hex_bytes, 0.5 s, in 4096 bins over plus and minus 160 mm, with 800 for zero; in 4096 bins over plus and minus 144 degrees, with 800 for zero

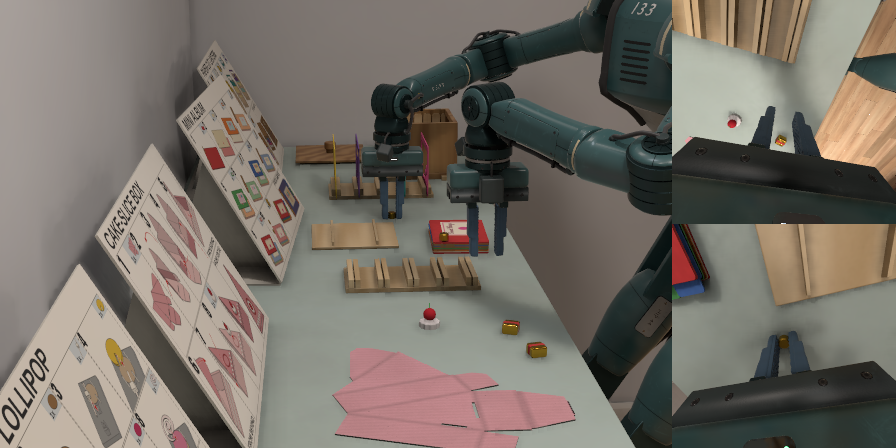R 96 584 2013, 0 100 0, -100 0 -3, 15. L 211 506 1553, 1 100 -1, 100 -1 4, 25. Base. Camera 597, 0 29 96, 100 2 0

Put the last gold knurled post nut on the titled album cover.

9707384D5802801634EA7800800800800800800C4A800800800
